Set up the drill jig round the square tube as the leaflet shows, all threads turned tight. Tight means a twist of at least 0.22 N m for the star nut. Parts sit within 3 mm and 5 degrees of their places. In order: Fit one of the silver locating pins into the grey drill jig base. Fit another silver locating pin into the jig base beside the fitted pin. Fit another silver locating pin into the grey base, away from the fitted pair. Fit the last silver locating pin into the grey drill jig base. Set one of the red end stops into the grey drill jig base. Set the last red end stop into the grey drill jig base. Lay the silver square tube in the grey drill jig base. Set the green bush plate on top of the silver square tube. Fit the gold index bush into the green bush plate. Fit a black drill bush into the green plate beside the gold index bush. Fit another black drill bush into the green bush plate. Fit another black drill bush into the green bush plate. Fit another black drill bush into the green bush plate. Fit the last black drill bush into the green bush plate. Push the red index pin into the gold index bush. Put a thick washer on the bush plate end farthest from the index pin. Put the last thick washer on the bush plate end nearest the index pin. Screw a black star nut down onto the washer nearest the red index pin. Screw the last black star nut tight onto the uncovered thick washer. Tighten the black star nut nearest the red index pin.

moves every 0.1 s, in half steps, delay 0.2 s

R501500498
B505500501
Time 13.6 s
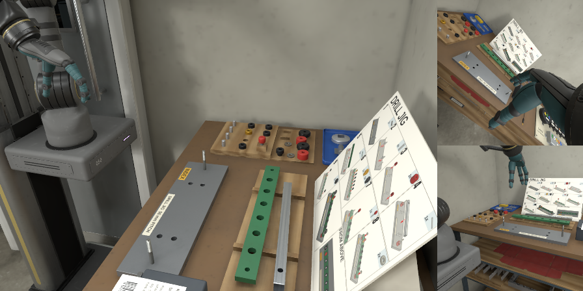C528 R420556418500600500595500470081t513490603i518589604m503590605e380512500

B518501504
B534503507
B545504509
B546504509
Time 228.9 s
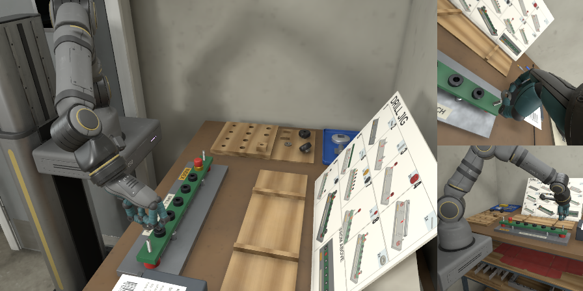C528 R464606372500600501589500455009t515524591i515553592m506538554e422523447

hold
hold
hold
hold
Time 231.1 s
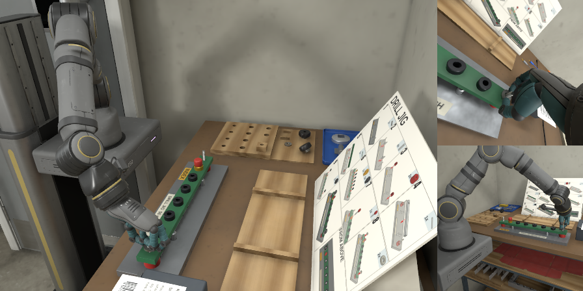C528 R464617370500600500589500454009t515524591i515553592m506538554e423527442

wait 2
R502500501t500502499i500498499
Rt499500500i500499500
Rt500499500i500501500
Rt500498500i500502500
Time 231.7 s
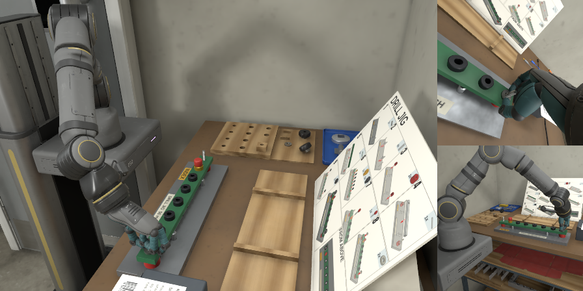C528 R463619370500600500589500454009t515524591i515553592m506538554e423527442

Rt500497500i500503500
Rt499494501i499507500m500499504
Rt499496500m500500505
Rm500500505
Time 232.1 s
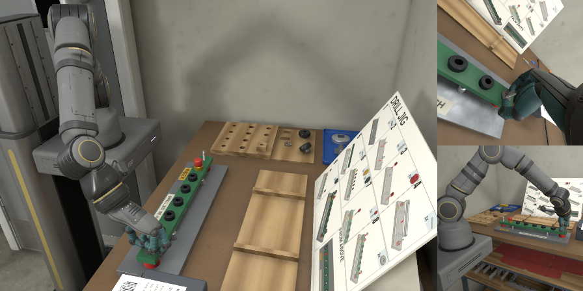C528 R463619370500600500589500454013t514521591i515556592m506538554e423527442

Rm500500504
Rm500499503
R500490500
R502472501m500500501
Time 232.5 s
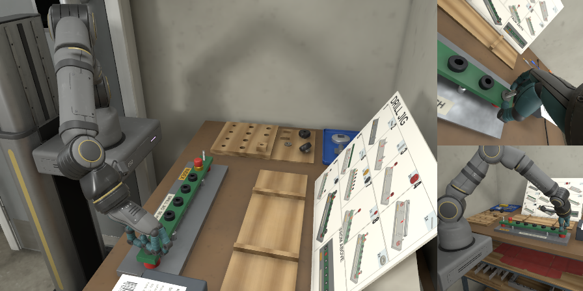C528 R463619370500600500589500454019t514518591i514561592m506537560e423527442

R512454514500494500500
R529444538500488500500m500500501
R549446567500480500500
R568458592500476500500
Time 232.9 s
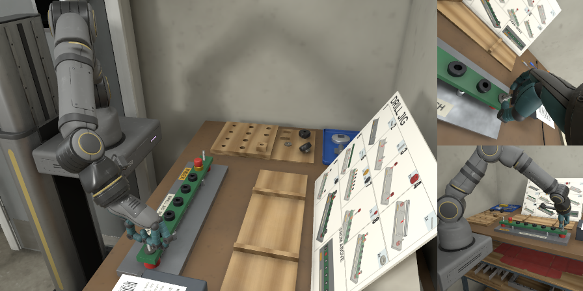C528 R464615371500600500589500455019t513518591i514561592m506537562e423526443

R578474608500472500500
R585488618500472500500
R588498621500470500500
R589504623500470500500
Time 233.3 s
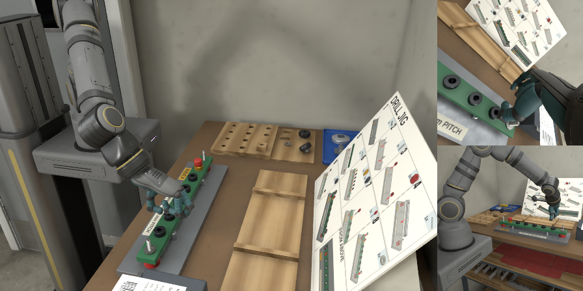C528 R474608385500600500594500467019t513518591i514561592m506536562e423521451

R588506621500470500500
R587506622502470501500
R588506621502472501500
R589506623500472500500
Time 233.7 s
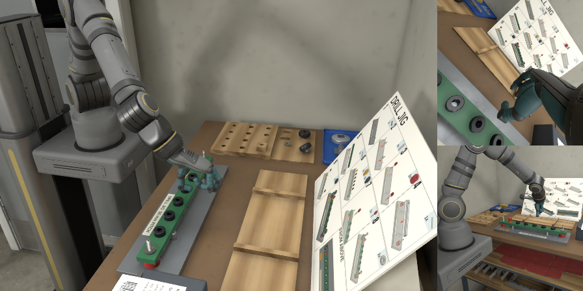C528 R488609404500600500598500482019t513518591i514561592m506536562e424518458

R590506622500472500500
R589506623500470500500
R587506622501470498500
R588506621501470498500
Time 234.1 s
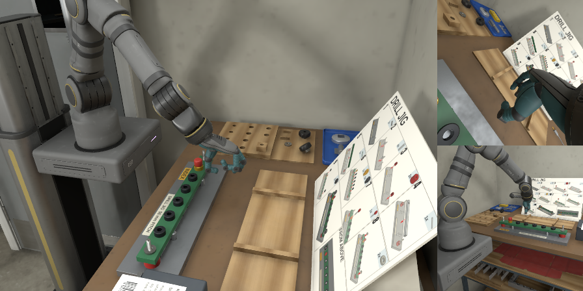C528 R502610423500600500600500498019t513518591i514561592m506536562e427517462

R588506621501470498500
R590504622500472500500
R589506623500472500500
R587504622500472500500
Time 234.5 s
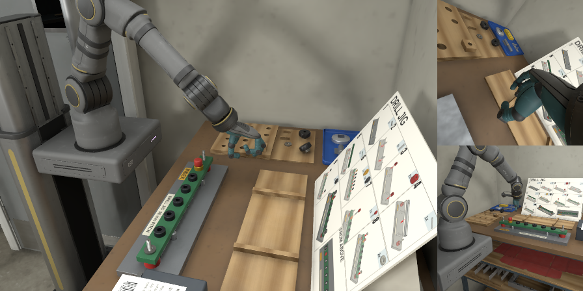C528 R516611442500600500599500514019t513518591i514561592m506536562e432519464

R587506622501470498500
R587506622501470498500e563534530
R587506622501470498500
R587508622500472500500
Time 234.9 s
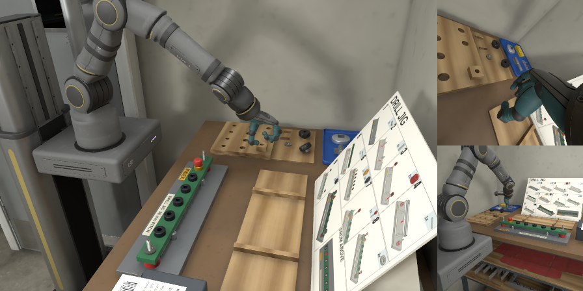C528 R530612461500600500596500529019t513518591i514561592m506536562e440522467

R587512619500472500500
R583518614500474500500
R568528595501476498500
R548542568501480498500
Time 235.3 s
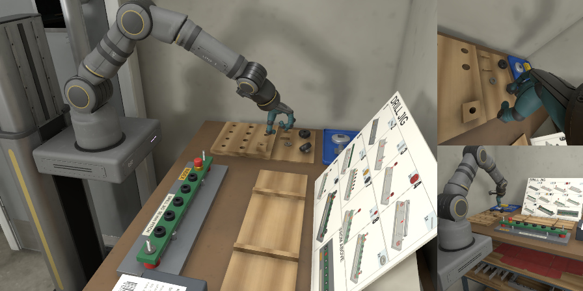C528 R543613480499600500590501544019t513518591i514561592m506536562e451529472

R527548539501486498500
R514544518
R505532507
hold
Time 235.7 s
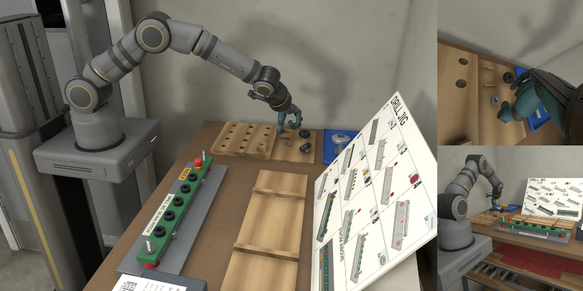C528 R551620491499600500585500553019t513518591i514561592m506536562e460538476

R500508500
hold
hold
hold
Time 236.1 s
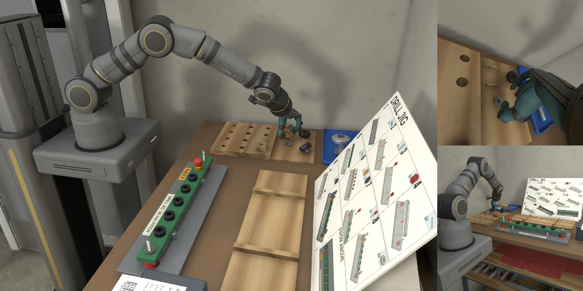C528 R551623492500600500584500554019t513518591i514561592m506536562e461540475

hold
hold
R500498497
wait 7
R498512499
R497526498
R497538498
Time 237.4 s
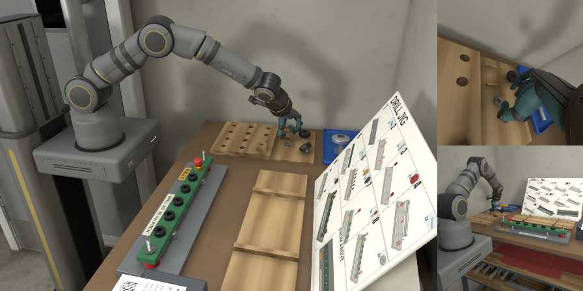C528 R551623492500600500584500554019t513518591i514561592m506536562e461540475

R500540497
R500534497
R501528498
hold
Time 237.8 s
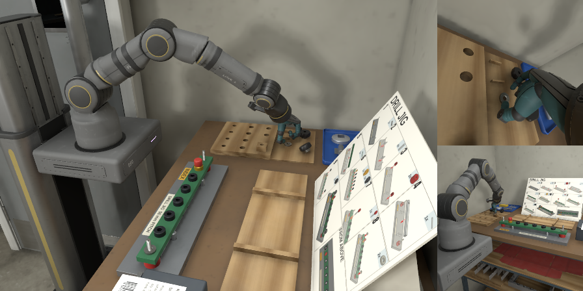C528 R551628492500600500584500554019t513518591i514561592m506536562e462542474

R500508500
hold
hold
Rt501503500i500498501
Rt501505500i500495501
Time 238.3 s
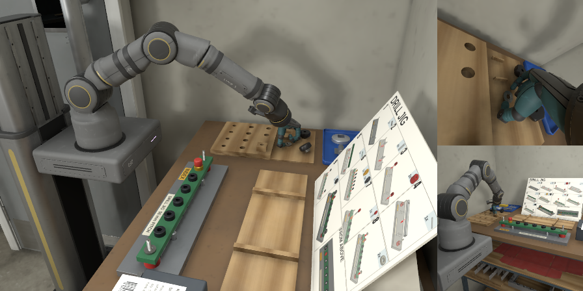C528 R551631491500600500584500554018t513518591i514561591m506536562e463544474

Ri500495500
Ri500495500
Rt500502500i500495500
hold
Ri500499500
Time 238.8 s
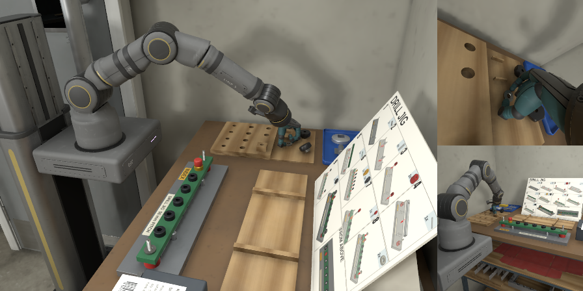C528 R551631492500600500584500554012t514522591i514556591m506536562e464544474

Rt500500499i500499499m500500499
R498502499t500502499i500497499m500500497
R498494499
R498484499t500503499i500496499m500500497
R498476499i501496499m500500497
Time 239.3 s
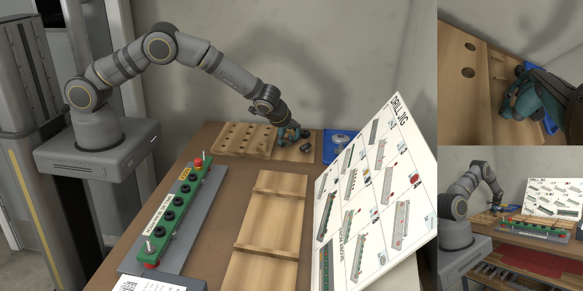C528 R551631492500600500584500554010t514523590i515554591m506536561e464544474

R497468498t501503499i501495499
R485454490m500500497
R469442481
R442434464
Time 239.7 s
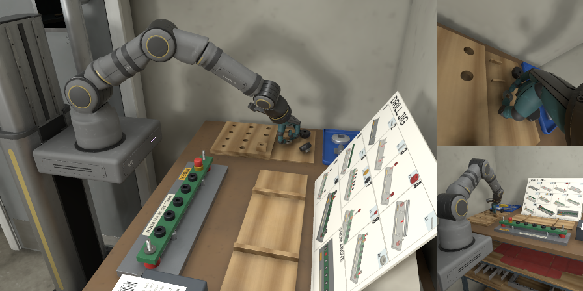C528 R551627491500600500584500554009t515523591i515553592m506537557e463542474

R414434450t499504498m500501498
R393440436
R379446430
R375454426
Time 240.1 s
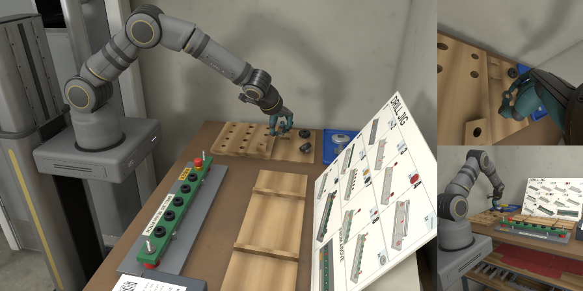C528 R542618486500600500584500554009t515523591i515553592m506537555e455533472

R370458426
R370462426
R369462424
R369464424
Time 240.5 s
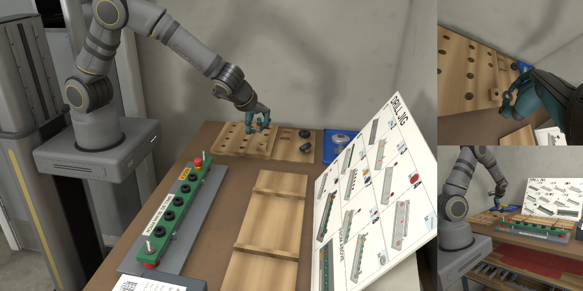C528 R523610475501600500584499554010t514523591i515553592m506538554e440521468

R371466424
R375472426
R384480431
R407504447
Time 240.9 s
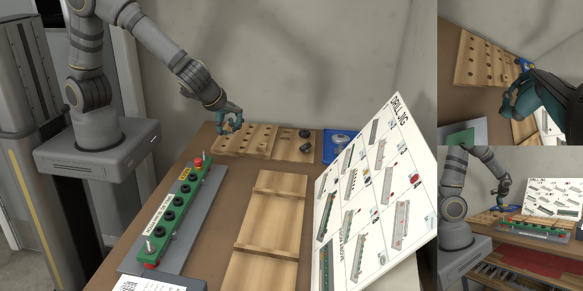C528 R503605463501600500584500554010t514523591i515553592m506538554e424514471

R436526462
R466538478
R483536489
R494524495t501503499i501495497
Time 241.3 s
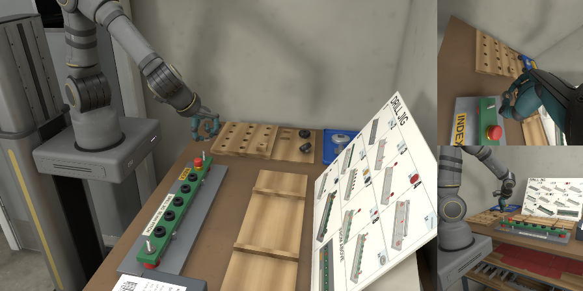C528 R488605455500600500584499554010t514523591i515553592m506538554e417512474

hold
hold
R501502498
hold
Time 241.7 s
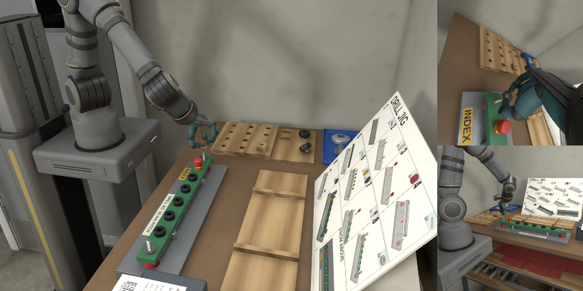C528 R487609454500600500584500554010t515523591i515553592m506538554e418512472

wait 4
R503500500
hold
hold
R500500500
hold
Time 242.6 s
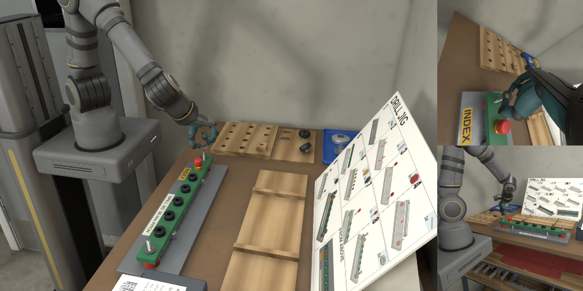C528 R487609454500600500584500554010t515523591i515553592m506538554e418512472

hold
R498502499
R500506497
R500512497
R500518497
R498524499
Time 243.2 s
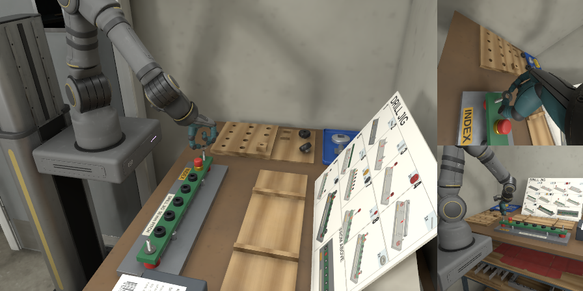C528 R487610454500600500584500554010t515523591i515553592m506538554e418513472

R500530500
R500534500
R500536500
R501530498
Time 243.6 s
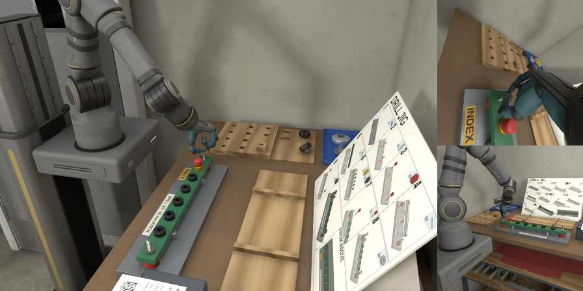C528 R487614454500600500584500554010t515523591i515553592m506538554e420513470

R501522498
R501512498
hold
hold
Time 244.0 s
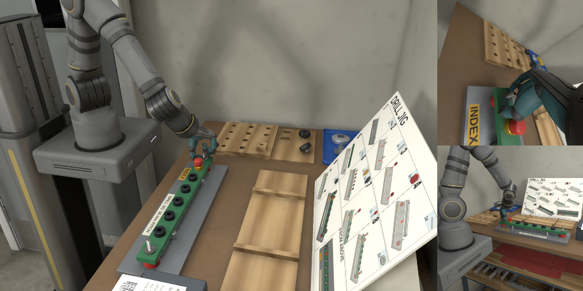C528 R487618454500600500584500554010t515523591i515553591m506538554e422514467

hold
Ri500497499
Rt500501500i500499500
Rt500499500i500501500
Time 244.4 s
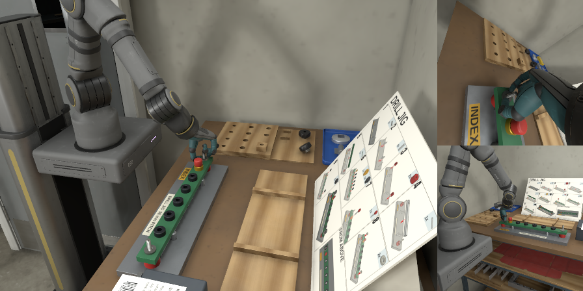C528 R487619454500600500584500554010t515523591i515553591m506538554e423515467

Rt500498500
Rt500497500i500503500
R500500500t499494500i499508500m500499503
Rt499497500i499507500m500499506
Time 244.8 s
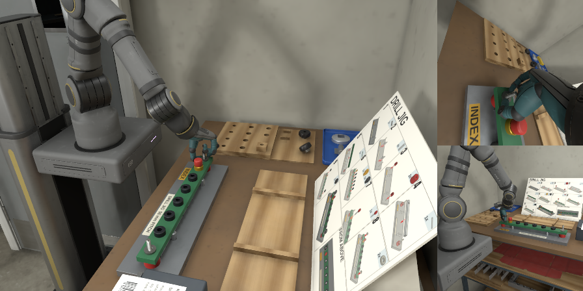C528 R487619454500600500584500554011t515521591i515553591m506538554e423515466

Rt499498499m500498504
R500498500t499500499m500499504
R500480500m500500503
R500458500m499500504
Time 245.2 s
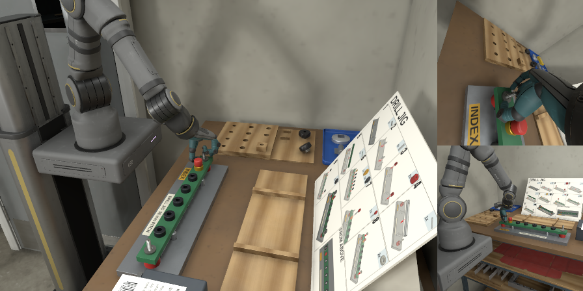C528 R487619454500600500584500554018t514518591i514560592m506536559e423515467

R500440500m499501504
R500434500m500501501
R501450498
hold
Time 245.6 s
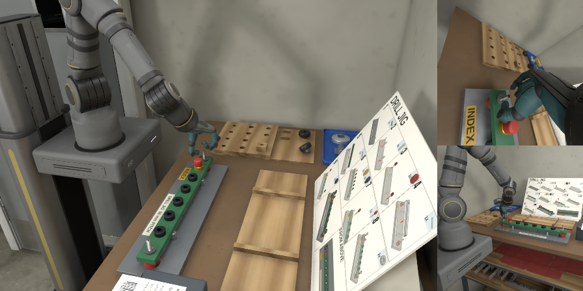C528 R487613454500600500584500554018t514518590i514561592m505536563e420513470

hold
hold
hold
hold
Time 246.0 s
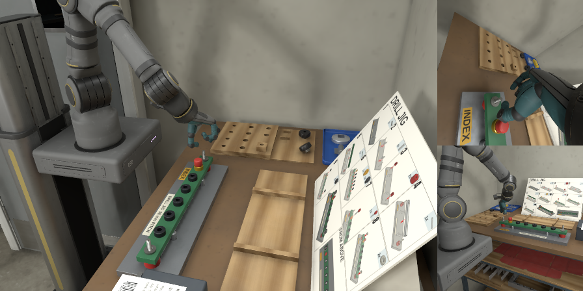C528 R487608454500600500584500554019t514518590i514561592m505537563e417512473

Rt500500501i499501501
Rt500496506i500507508m499501509
Rt501486513i501517513m499512529
Rt501477512i503524511m499537540
Rt499477506i505519504m501548531
Rt499486501i503507500m501536513
Rt499494499i504503499m501520501
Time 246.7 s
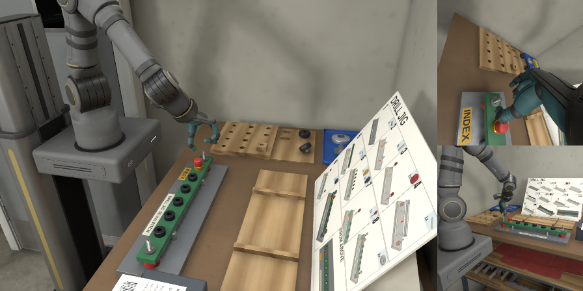C528 R487608454500600500584500554046t515505603i515579605m504548592e417512473

Rt499497499m501510500
Rm500506500
R503496500498500499500t499507501i501498500m500494500
R509482502495498496500t500514501i500491500m500489500
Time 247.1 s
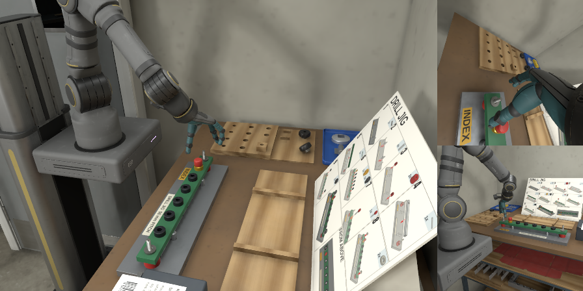C528 R487608454500600500584500554081t513490604i519586605m505587605e417512473

R524468509491496495500t500516501i500490500m500488500
R552464521485492490500t500512500i500493499m500488500
R582468532480490487500t500505500i500492499m500493500
R609480540477488484500t500505500i500496500m500495500
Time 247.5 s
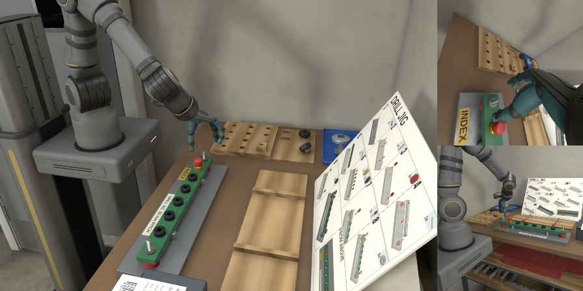C528 R488606454501600498584500554064t513502605i520578606m505578605e416512474

R624494547475486480500t500503500i500495500m500497500
R631504550473484479500t500505500i500499500
R633512551475484477500t499500500m500499500
R634516550475486477500t500502500i500499500m500498500
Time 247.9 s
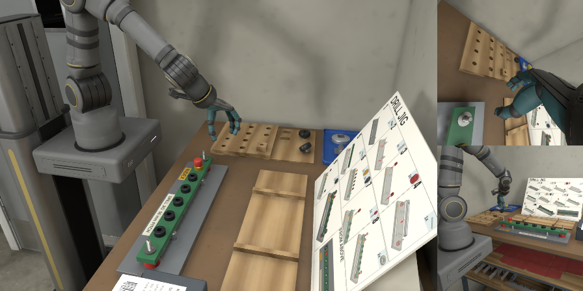C528 R503602459509599487580501559049t513509605i520571605m505570605e420512474

R634518550476486476500t500499500i500498500m500499500
R636518551474486475500
R636520551474486475500
R636522551474484475500
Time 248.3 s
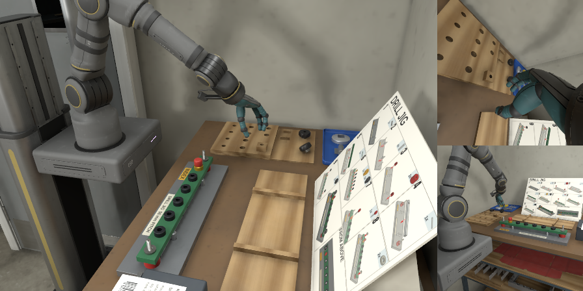C528 R524604467521594475575501566046t513511605i520570605m505569605e431517470

R631526550477484474500
R625530545477486474500
R609538540480488477500
R577550528482490481500
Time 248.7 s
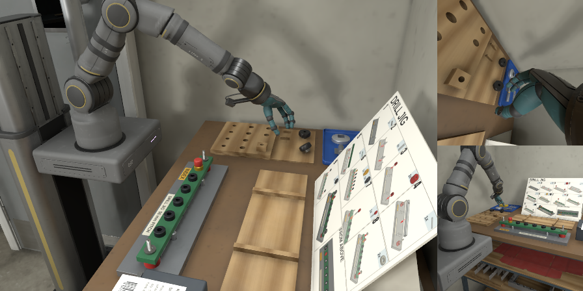C528 R545607475536587465570500572046t513510605i520569605m505569605e445524470

R548556517488492486500
R523550506
R510536500497498495500
hold
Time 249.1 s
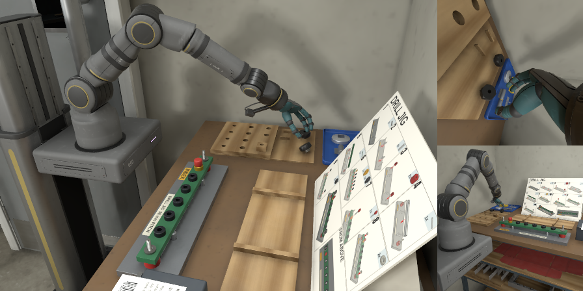C528 R560614480547579459565500576046t513510605i520569605m505569605e456534471

R500510500
hold
hold
hold
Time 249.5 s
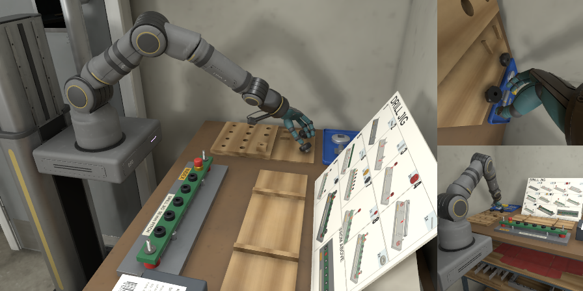C528 R561618480549577459565500576046t513510605i520569605m505569605e458538468

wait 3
R498500499
hold
hold
R500510497
R500518497503498500500
R500526497
